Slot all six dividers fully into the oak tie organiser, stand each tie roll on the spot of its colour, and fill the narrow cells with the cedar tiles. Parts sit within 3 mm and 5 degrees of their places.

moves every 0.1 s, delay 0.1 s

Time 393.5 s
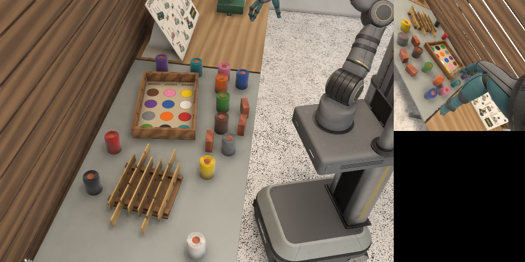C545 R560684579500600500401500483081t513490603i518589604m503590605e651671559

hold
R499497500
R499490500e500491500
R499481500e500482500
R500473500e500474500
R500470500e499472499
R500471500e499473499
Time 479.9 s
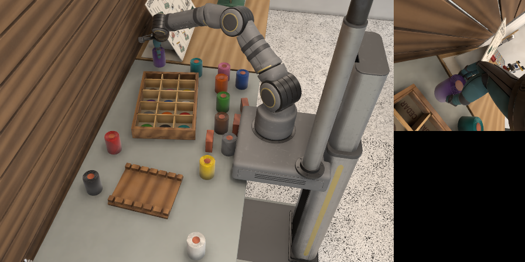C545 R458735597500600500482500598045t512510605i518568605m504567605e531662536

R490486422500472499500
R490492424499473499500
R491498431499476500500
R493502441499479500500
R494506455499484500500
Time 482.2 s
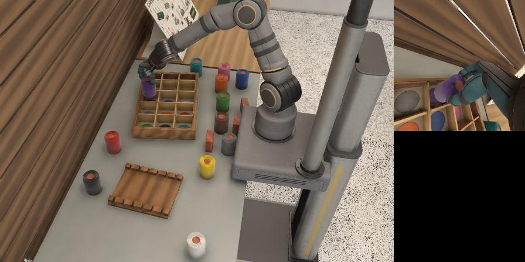C545 R452738552499600501432499574045t512510605i518568605m504567605e538648522

R500528500
R500523500
R500517500501500500500
R500512500
R500507500
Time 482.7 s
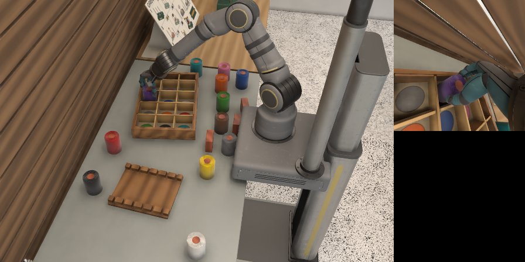C545 R452749552499600501432499574045t512510605i518568605m504567605e532652524

hold
hold
hold
Rt502514499i499491499m500495499
Rt501505500i500497500m500498500
Rt500499500i500501500m500501500
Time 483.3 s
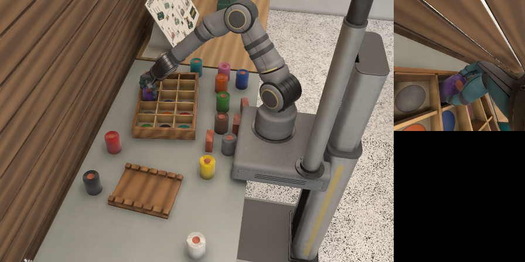C545 R452750552499600501432498574046t513509605i518568605m504567605e531652524

Rt500499500m500502500
Rt500498500i500502500m500502500
Rt500498500i500502500m500502500
Rt500495500i500506500m500506500
Rt500494500i500508500m500507500
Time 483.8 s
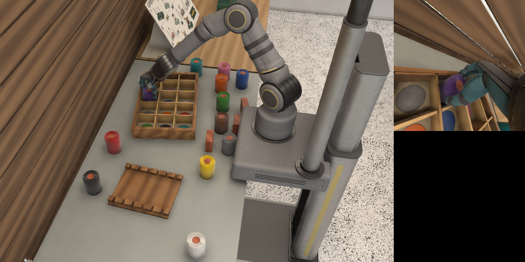C545 R452750552499600501432498574053t512506605i518572606m504571606e531653524

Ri500506500
hold
R500498500
R500490500
R501480501
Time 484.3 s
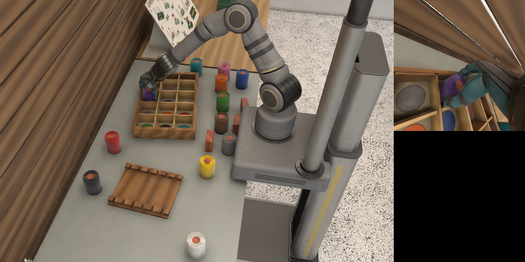C545 R452749552499600501432498574063t512501605i518577606m503577606e532652524

R506473505
R515473511500501500500
R528477524500503500500
R540482537499504500500
R548488551499506499500
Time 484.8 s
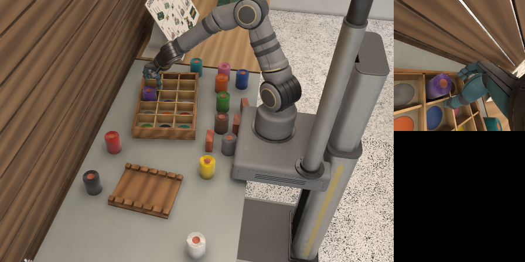C545 R460739559499600501434498575063t512501605i518577606m504577606e541646521

R553493558499506499500
R559498558500507499500
R565500554500506500500
R571503543500506500500
R576504534500506500500
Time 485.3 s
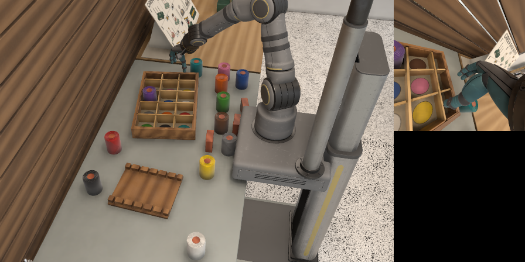C545 R487737582499600501441499581063t512501605i518577606m504577606e554643523

R579506525500506499500
R579507521500505499500
R571508519499505499500
R561509518499504500500
R545510516499504500500
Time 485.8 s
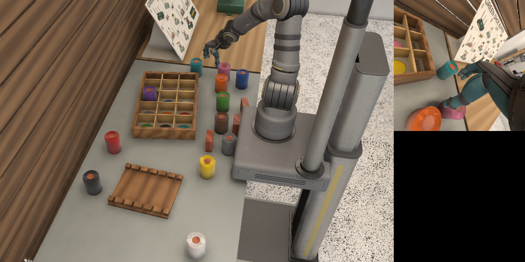C545 R516740590500600500447500585063t512501605i518577606m504577606e565642521

R532511513
R517508508
hold
hold
hold
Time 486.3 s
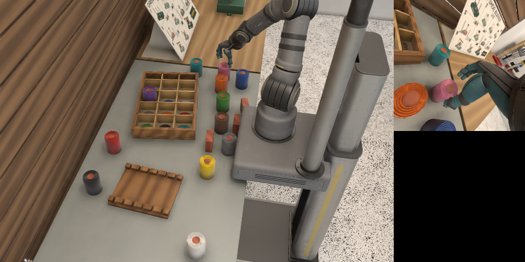C545 R527743594500600500449500586063t512501605i518577606m503577606e573644524

R499511500
R500521500
R499526500
R500522500
R500513500
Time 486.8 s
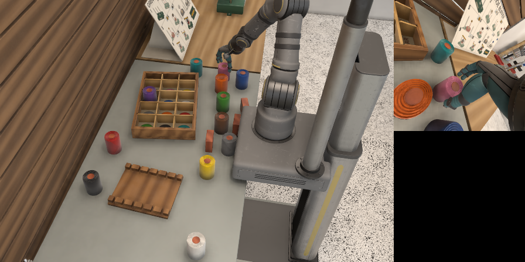C545 R527750594500600500449500586063t512501605i518577606m504577606e568644526

hold
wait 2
Rt500502500i500498500m500497500
Rt500504500i500496500m500495500
hold
Rt500504500i500496500m500495500
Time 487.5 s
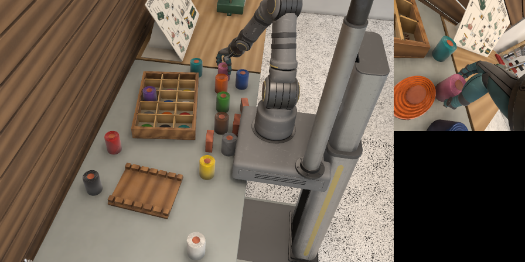C545 R527752594500600500449500586060t513502605i518576606m504575606e563645527

Rt500504500i500496500m500495500
Rt500504500i500496500m500495500
Rt500504500i500496500m500495500
Rt500504500i500495500m500497500
Rt500499500m500500499
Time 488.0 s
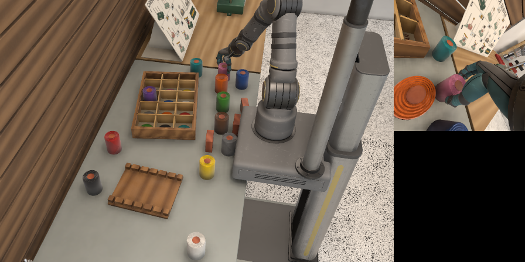C545 R527752594500600500449500586048t513507605i518568606m504568606e563645527

Ri500500499m500499499
Rt500506500i500497500m500497499
Rt501514499i500493499m500495499
R499499500t501519498i499490499m500493499
R499491500t501517498
R498480499t501517498i499489499m500492499
